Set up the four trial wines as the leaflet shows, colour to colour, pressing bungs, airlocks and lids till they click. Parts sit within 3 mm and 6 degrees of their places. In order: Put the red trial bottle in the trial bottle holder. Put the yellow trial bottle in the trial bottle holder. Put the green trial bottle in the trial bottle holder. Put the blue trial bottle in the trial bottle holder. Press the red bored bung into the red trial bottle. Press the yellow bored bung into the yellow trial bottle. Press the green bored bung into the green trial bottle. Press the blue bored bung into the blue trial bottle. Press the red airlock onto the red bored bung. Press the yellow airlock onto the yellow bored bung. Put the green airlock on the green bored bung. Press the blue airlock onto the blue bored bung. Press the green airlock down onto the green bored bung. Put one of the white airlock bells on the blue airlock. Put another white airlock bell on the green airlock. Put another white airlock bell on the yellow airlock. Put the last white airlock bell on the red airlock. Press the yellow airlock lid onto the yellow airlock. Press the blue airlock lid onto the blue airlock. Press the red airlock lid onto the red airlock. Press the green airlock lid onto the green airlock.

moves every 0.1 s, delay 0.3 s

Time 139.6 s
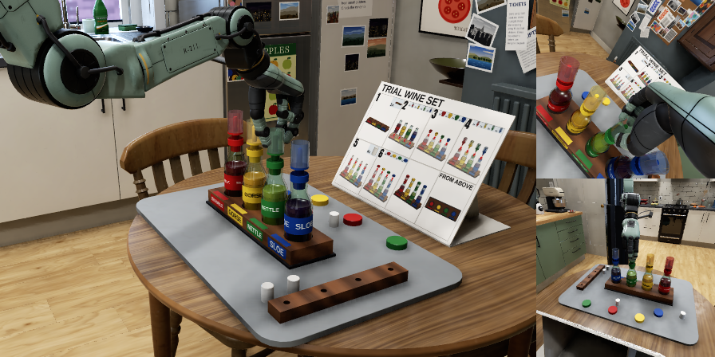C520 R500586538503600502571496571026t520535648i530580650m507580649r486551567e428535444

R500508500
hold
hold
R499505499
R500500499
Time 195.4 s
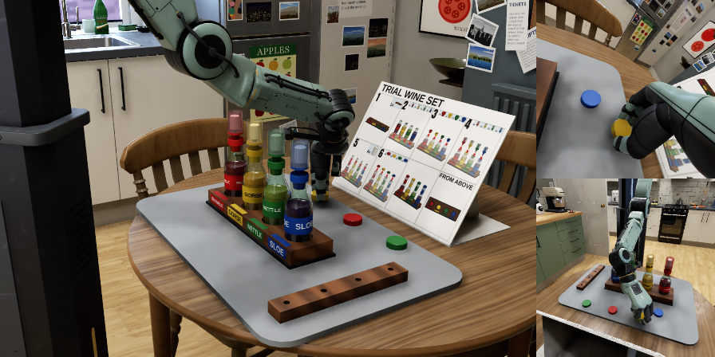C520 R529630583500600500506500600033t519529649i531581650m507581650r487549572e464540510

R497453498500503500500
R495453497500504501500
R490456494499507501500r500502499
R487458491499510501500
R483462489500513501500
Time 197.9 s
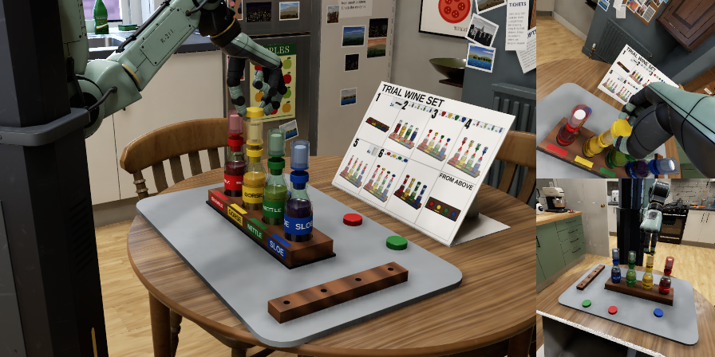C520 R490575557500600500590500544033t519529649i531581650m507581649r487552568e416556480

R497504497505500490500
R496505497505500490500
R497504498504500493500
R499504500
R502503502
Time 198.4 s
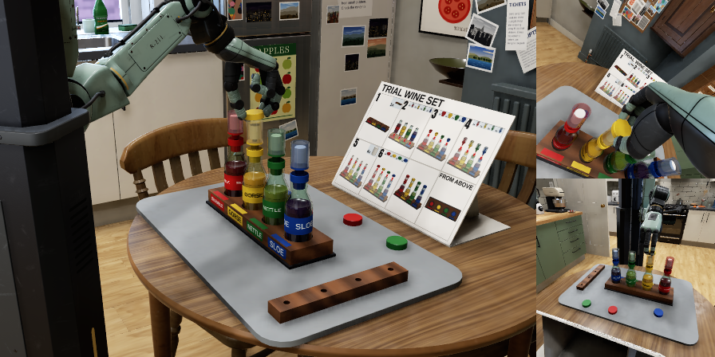C520 R490577557509600504589490544033t519529649i531581650m507581649r487552568e413556475

R504502502499500502500
R504501502497500505500
R503501502496500508500
R503502502495500510500
R502502500497500507500
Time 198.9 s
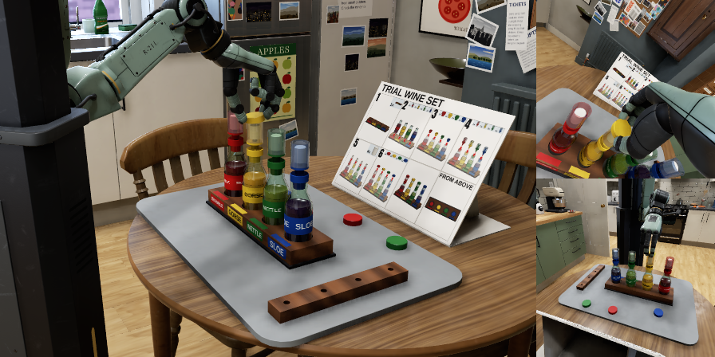C520 R490578557511599506589488544033t519528649i531581650m507580649r487552568e410556472

R500502500
hold
hold
hold
R500500500
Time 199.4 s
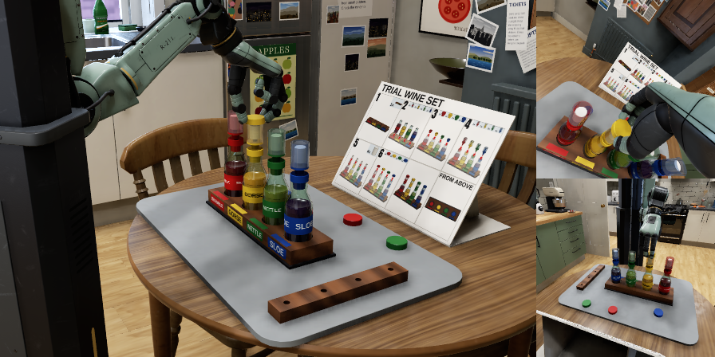C520 R490579557500600501590500545033t519528649i531581650m507580649r487552568e415556479

R500501500
R500506500
R500510500
R499509499
hold
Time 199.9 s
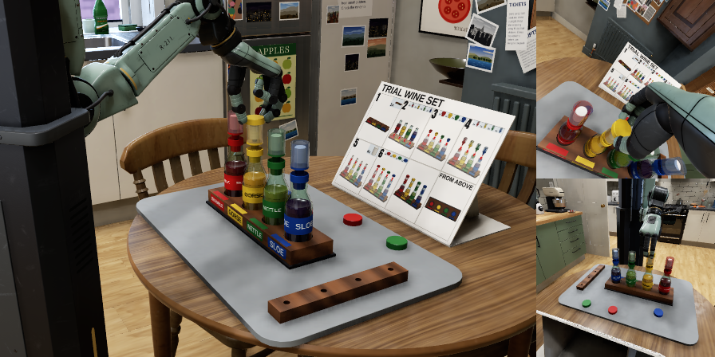C520 R490580557500600501590500544033t519528649i531581650m507580649r487552568e415556478

hold
R500502500
R500498500
R500498500499500500500
R500498500
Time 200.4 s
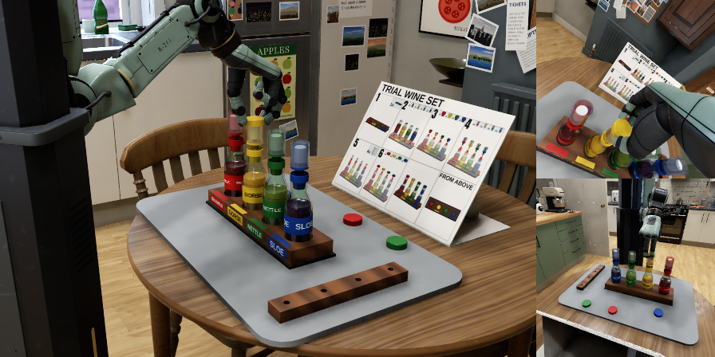C520 R490580557500600501590499544033t519528649i531581650m507580649r487552568e415556478

hold
hold
R500499500t502521495i499489497m500491497
R500500500t500500499i500499500m500499500
Rt500499500i500501500m500501500
hold
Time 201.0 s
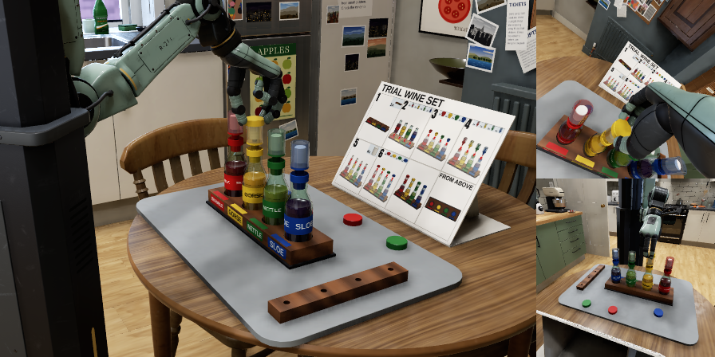C520 R490580557500600500590500544033t519528649i531581650m507580650r487552568e415556478

R500496500t500501500i500501500m500501500
R500492500t500501500i500501500m500501500
R500489500t500496500i499505500m500505500r500500501
R500487501500501500500t500494500i499508500m500508500r500498505
R502481506500504500500t500492500i500510500m501511500r500499506
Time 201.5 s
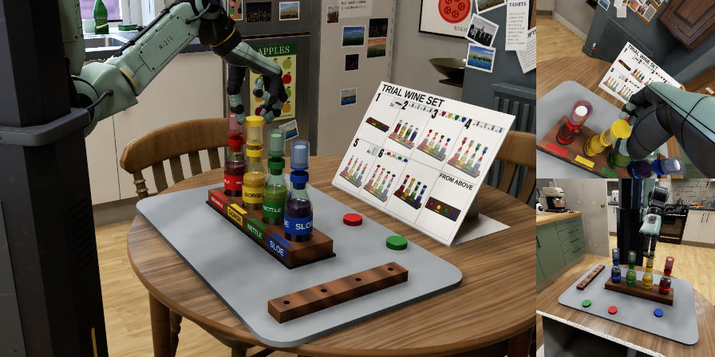C520 R490578557500600500590500544038t519526649i531583650m507583650r487552568e415556479

R505477511500508500500r500499506
R508482516500513500500r500499506
R510490520500517501500t500499500m500501500r500498505
R510495522499518501500r500498504
R510497523499518500500
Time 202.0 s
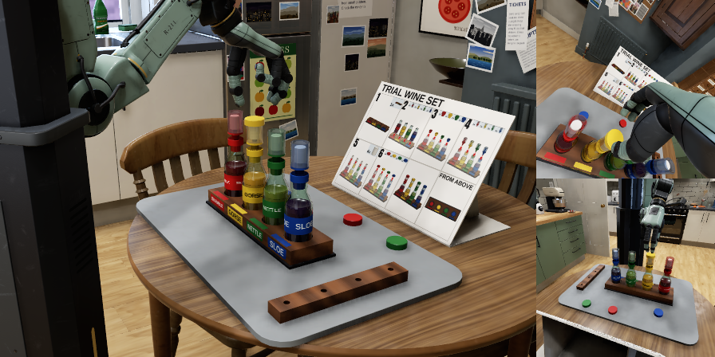C520 R492569561501600501594499533057t519518649i531594650m508594650r487550575e422556487

R510500523500517500500
R510502522500517500500r500500501
R511503522500518500500
R511505522500518499500
R510509522500517499500
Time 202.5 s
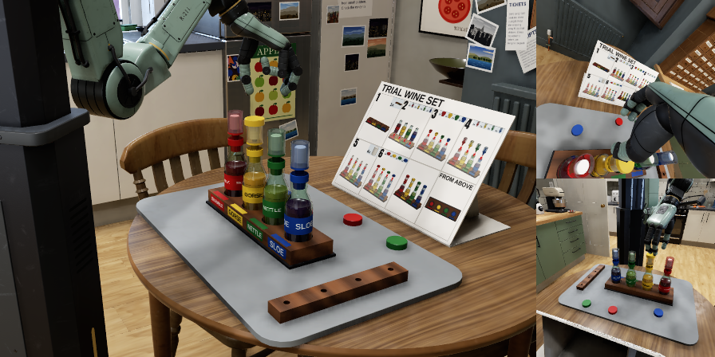C520 R498568574500600500600500500058t519518649i531594650m508594650r487548579e430553504

R510515522500517500500
R510524522500518500500
R510533521500517500500
R508542516500513500500
R505549511501508500500
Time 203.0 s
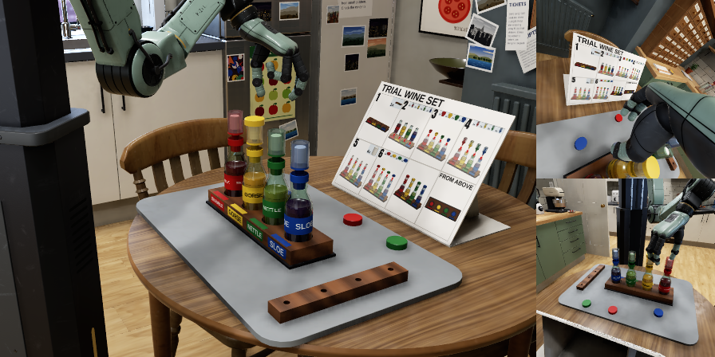C520 R503574585500600500595500469058t519518649i531594650m508594650r487548580e436548517

R502552505501504499500
R500553502
R499553500501500500500
R499552500
R500547500
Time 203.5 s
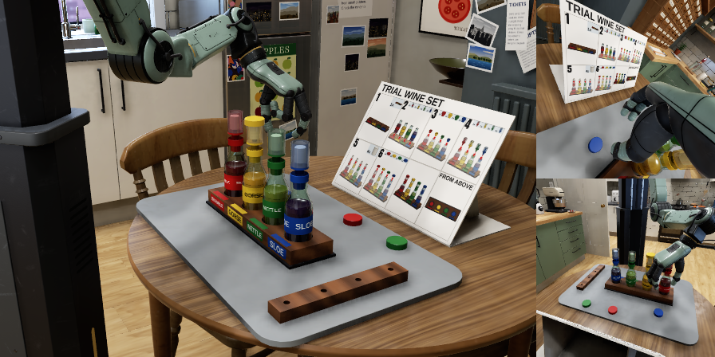C520 R506602591500600499588500452058t519518649i531594650m508594650r487548580e439543526

R500540500
R500528500
R500516500
R499507499
hold
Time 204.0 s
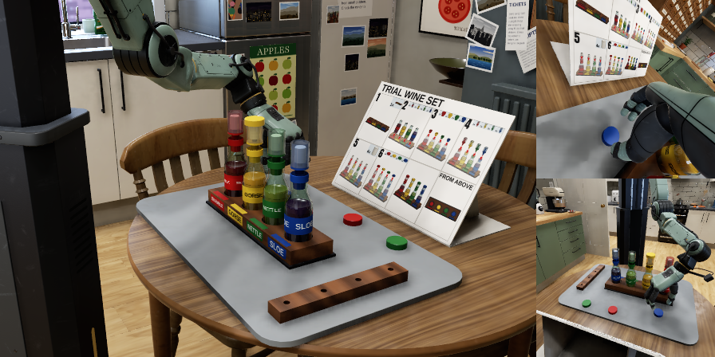C520 R506624591500600499588500452058t519518649i531594650m508594650r487548580e441541529

R500500500
hold
R500501500t500502500i500497500m500498500
R500506500t500503500i500498500
R500512501t501511499i499494499m500495499r500500498
R500517501t500502500i500499500m500498500r500499500
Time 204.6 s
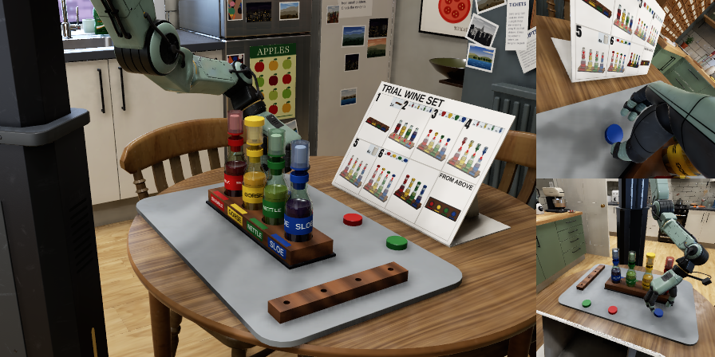C520 R506627591500600500588500452058t519518649i531594650m508594650r487548580e441540530

R499518501r500500501
R499514499r500500501
R500508500
hold
R500501500
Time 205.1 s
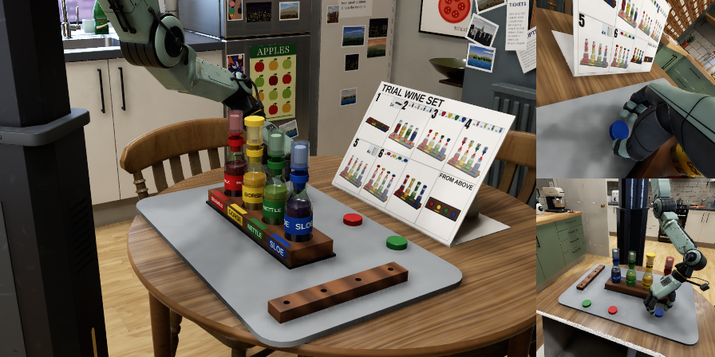C520 R506635592500600500588500452050t520522649i531591650m508591650r487548580e444536535

hold
hold
Rt500504500i500496500m500496500
Rt500506500i500494500m500495500
Rm500495500
Rt500505500i500494500m500495500
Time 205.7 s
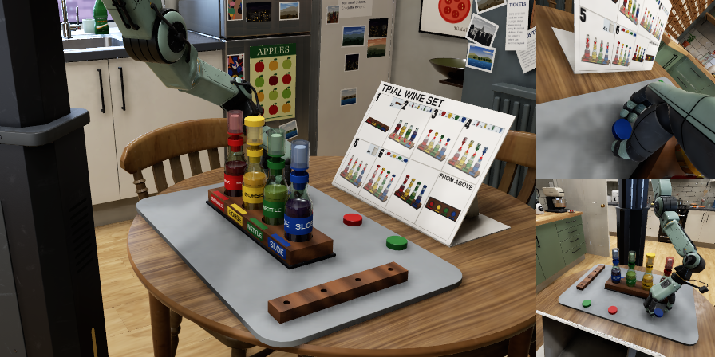C520 R506636591500600500588500452051t519521649i531591650m508591650r487548580e444536536

Rt500504500i500494500m500495500
Rt500504500i500494500m500495500
Rt500500499i500493500m500500499
Rt501508499i499495499m500496499
Rt502524494i498489496m500490496r500500497
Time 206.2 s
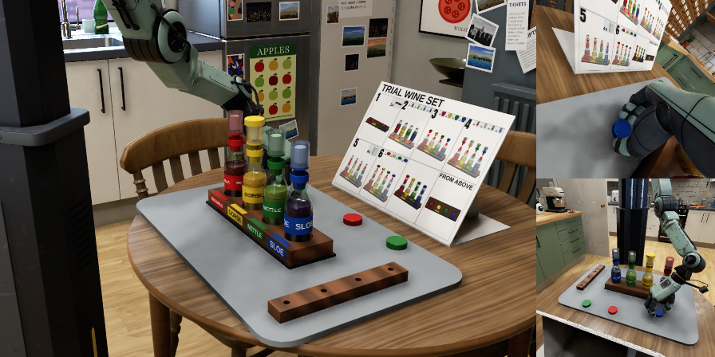C520 R506636592500600500588500452038t519526649i531584651m508584650r487548580e444536536

Rt504538488i497482494m499483494r500500496
R499498500t504541485i497480493m499481492
R500493500i498480494r500500496
R501485500t504539486i498479494
R501476498m500481493r500500497
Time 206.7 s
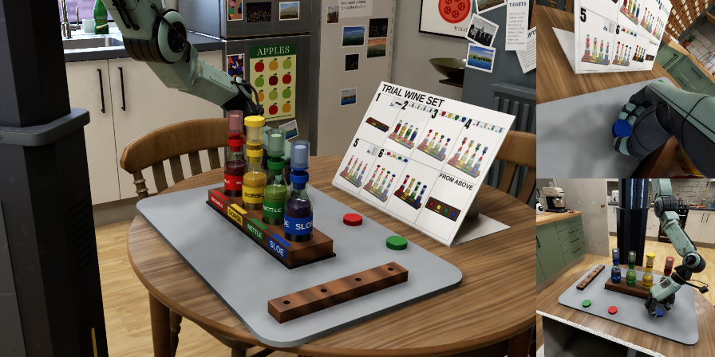C520 R506636592500600500588500452034t519529648i531581650m508582649r487548577e444536536

R501470495r500501497
R503467490500499500500
R505466485r500501497
R508465480500499500500
R511464474499498500500r500501497
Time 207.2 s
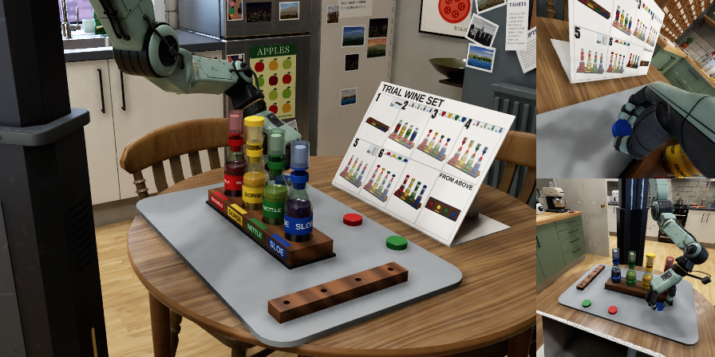C520 R507624590500600501588500452033t520529648i532581650m508582650r487549572e441541529

R512465468499498500500
R514467463499498500500
R515470460499498500500r500502499
R516472458500497500500
R516473458500497500500
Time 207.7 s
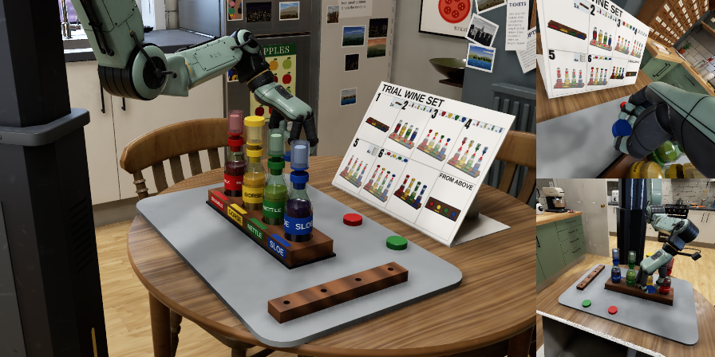C520 R512605577500600501590500455033t519529648i532581650m508582650r487550568e437548515

R514472457499498500500
R512472457499498500500
R509473457499497500500
R504472457499497500500
R498472456499498499500
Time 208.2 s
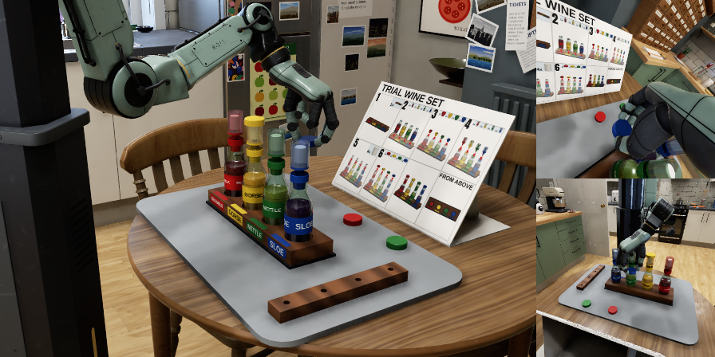C520 R520588552500600501592501461033t519529648i532581650m508582650r487552567e434553499

R491474457499498499500
R484476458499497500500
R481483461499497500500
R483497468499498500500
R488507478499499501500
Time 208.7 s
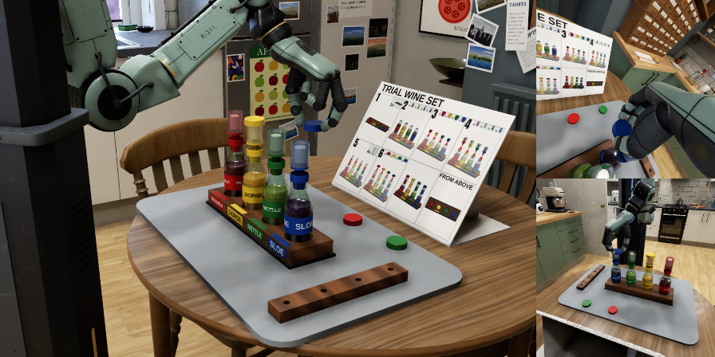C520 R518573528501600501594500466033t519529648i532581650m508582650r487552567e427556488

R494512490
R499510498
R500506501
hold
hold
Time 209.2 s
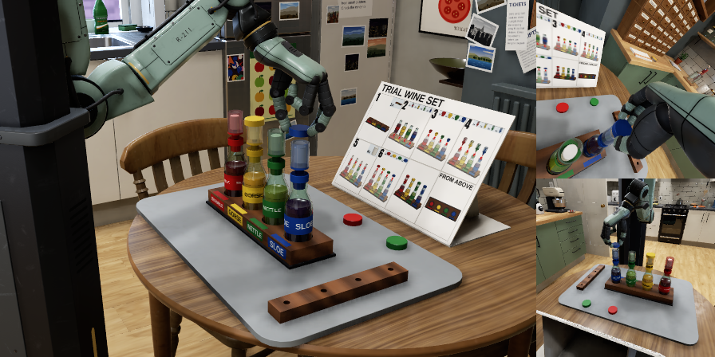C520 R512575518500600500595500468033t519529648i532581650m508582650r487552567e418556482

hold
R498502501498500494500
R497504501497500490500
R496505501497500490500
R497505501498500493500
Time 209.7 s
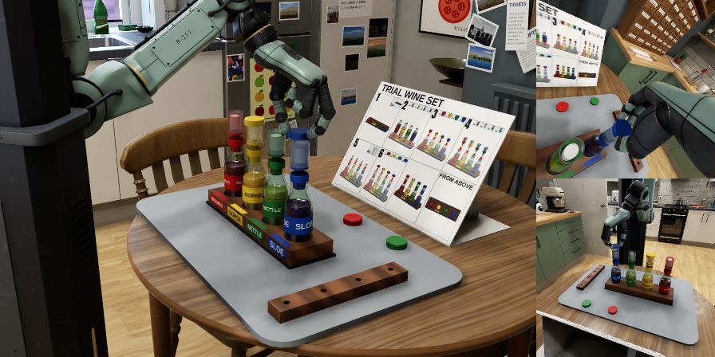C520 R513575518501600500595499468033t519529648i532581650m508582650r487552567e418556481

R499504500499500496500
R501503499500500499500
R503502499501500503500
R504501499502500506500
R504501499503500508500
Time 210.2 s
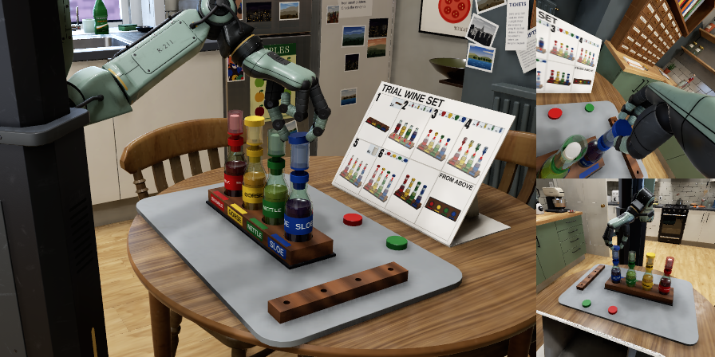C520 R512578518514599495594485468033t519529648i532581650m508582650r487552567e411556476

R503501499504500510500
R501502499502500507500
Rt505539486i496479493
R499501501
R499500501500500500500
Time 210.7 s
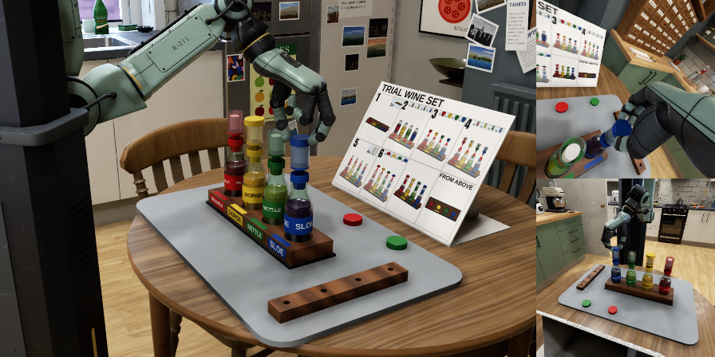C520 R513579518501600500595500468033t519529648i532581650m508582650r487552567e416556480

hold
hold
R500506499
R500511499
R499509500
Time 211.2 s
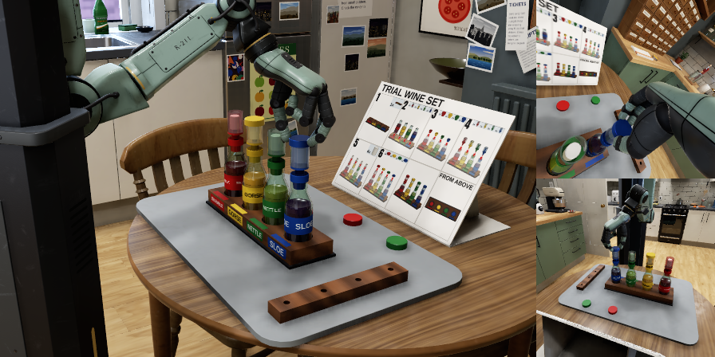C520 R513579518500600500595500468033t520529648i532581650m508582650r487552567e416556480

R499508500
hold
hold
R500502500
R500498499
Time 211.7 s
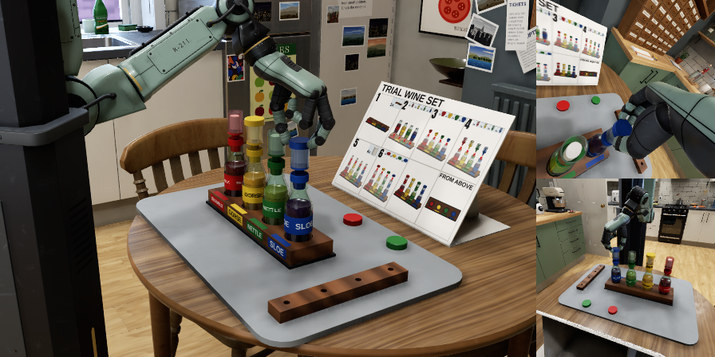C520 R513580518501600500595499468033t520529648i532581650m508582649r487552567e416556480

R500498500
R500498500
hold
hold
R500499500t503531490i497484495m500486495
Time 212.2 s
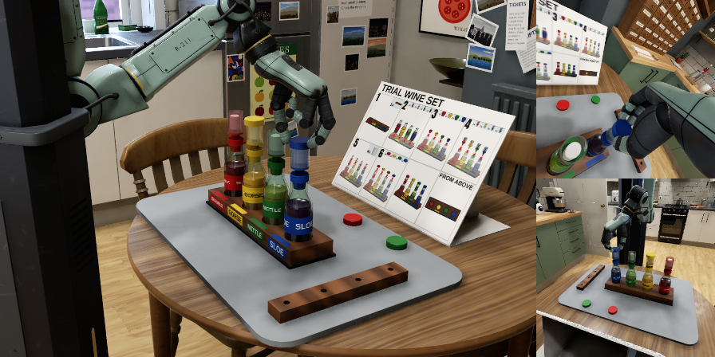C520 R513580518500600500595500468033t520529649i532581650m508582649r487552567e416556480

R500500500t501511498i499495499m500495499
R500500500t500499500i500501500m500501500
hold
R500496500
R500492500t500500499i500501500m500501500
R500489500t500498500i500502500m500503500
R500486500t500494500i500507500m500507500r500498503
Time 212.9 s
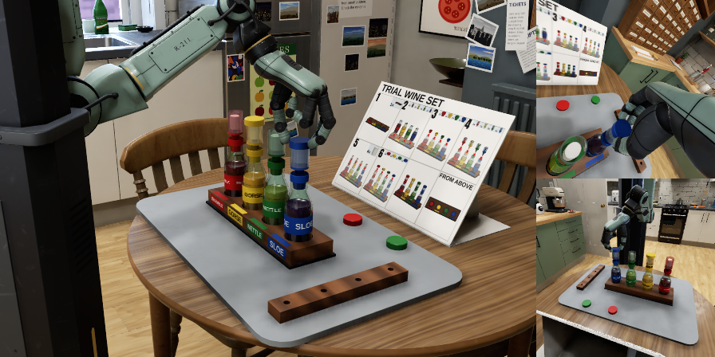C520 R513580518500600500595500468038t520526649i532583650m508584650r487552567e416556480

R502477503t500492500i499509500m500509500r500497507
R506472507500502500500t500493500i499509500m500509500r500497508
R516487519500505500500m500504500r500498508
R526508529500508501500r500499506
R528525531500509501500
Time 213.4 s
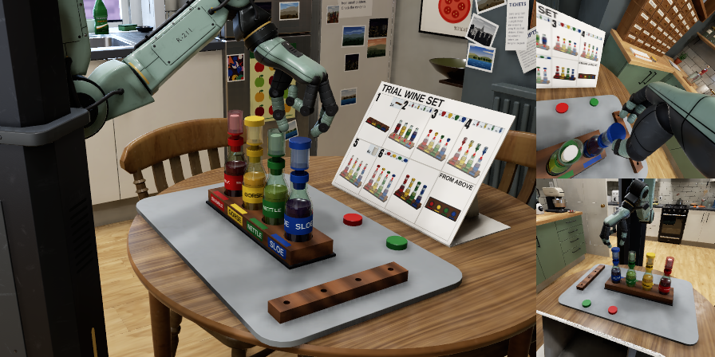C520 R513572518501600500595500468048t520522649i532589650m508590650r487550570e419556482

R526534529500508500500
R524538528500507499500
R523538526500507499500
R522539526501507499500
R522540526501507499500
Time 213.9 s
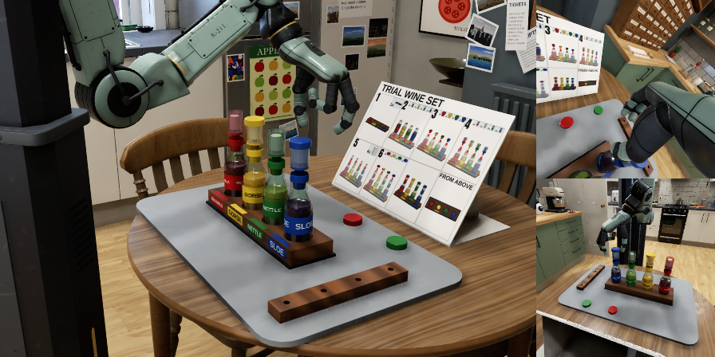C520 R525578532499600500590500456057t520518649i531594650m508594650r487548579e433554493

R521539523501506499500
R518538521501506499500
R515537518501505499500
R513536515500504500500
R511536512501503500500
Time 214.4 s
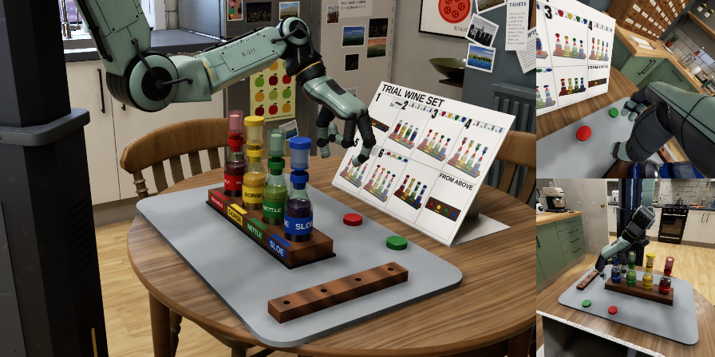C520 R537599546500600500583500444057t520518649i531594650m508594650r487548579e444550504

R508537509501502499500
R505535505
R502525502501501499500
R500515500
R499507500
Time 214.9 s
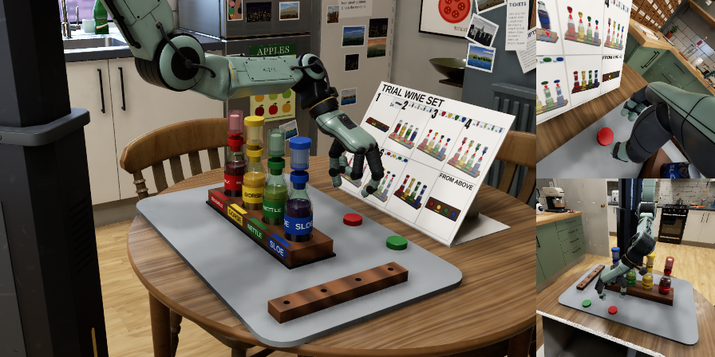C520 R544619554499600500579500438057t520518649i531594650m508594650r487548579e455543514

hold
hold
hold
R500507500t500503500i500497500m500498500
R500513500t500504500i500498500
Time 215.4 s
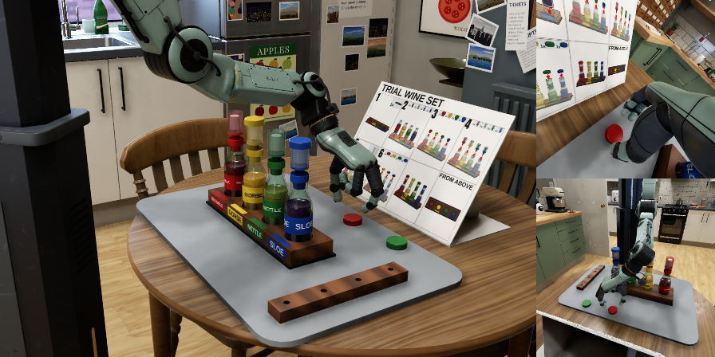C520 R545627555500600500578500437057t520518649i531594650m508594650r487548579e457541516

R500517500t500511499i500495499m500495499r500501498
R500517500t499500500i500499500m500499500r500500501
R500514500t500499500r500500501
R500509500
Rt500499500
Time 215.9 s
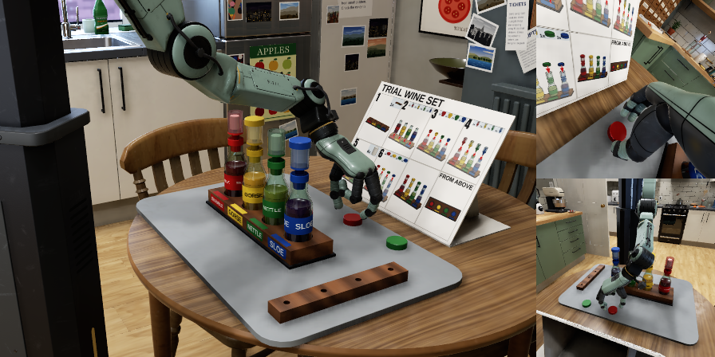C520 R545633555500600500578500437047t520524648i531590650m508590649r487549578e460538519

R500501500
hold
hold
Rt500501500i500498500m500498500
Rt500504500i500494500m500495500
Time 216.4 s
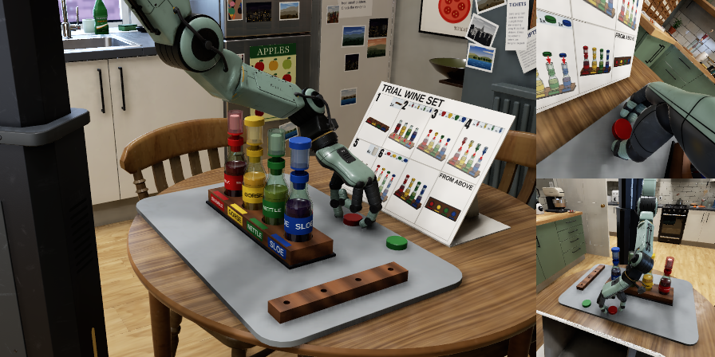C520 R545636555500600501578500437051t520521648i531591650m508591650r487548580e462537521

hold
Rt500504500i500494500m500495500
Rt500504500i500494500m500495500
Ri500494500m500495500
Rt500503500i500493499m500495500
Rt500499500i500493500m500501500
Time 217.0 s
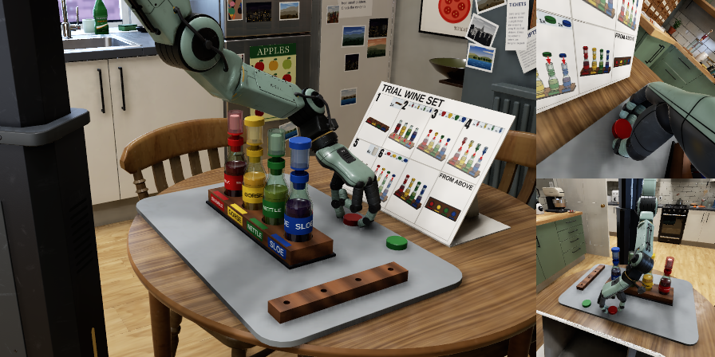C520 R545636555501600500578500437041t520525648i531586650m508586650r487548580e462536521

Rt500507499i499495499m500497499r500500499
Rt502523494i498490497m500490496r500500497
Rt504538488i497483494m500483493r500500496
Rt504540486i498480494m499482493
R499500500i498479494m499481493r500500496
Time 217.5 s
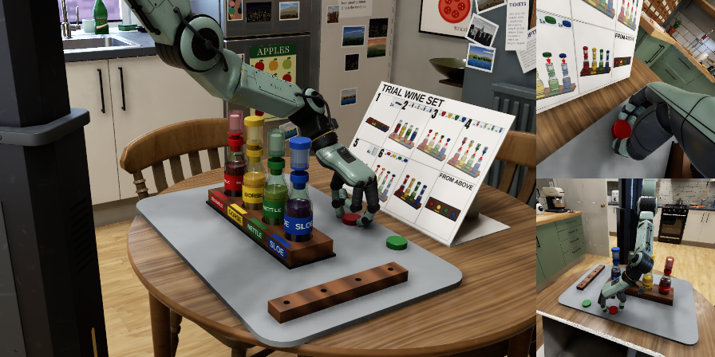C520 R545636555501600501578500437036t519527648i531581650m508582650r487548579e462537521

R500495500
R500488500i496479493r500500497
R500478500r500501497
R499469500
R496464501500498500500r500501497
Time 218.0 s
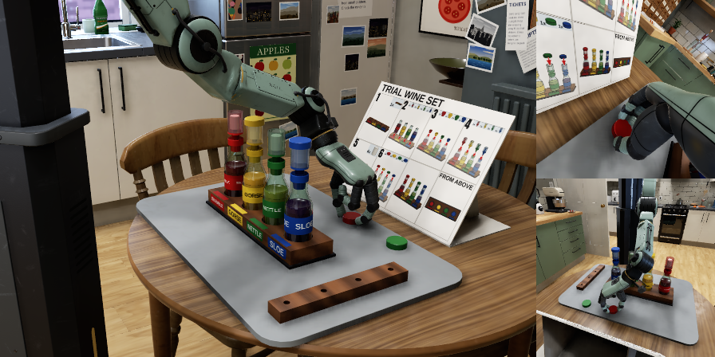C520 R545635555500600500578500437033t520529648i532581650m507581649r487548574e461537520

R493462502499497500500
R489461504499496501500t504539486r500501497
R484460506500494501500
R479460507500492500500
R472462509500489500500r500501499
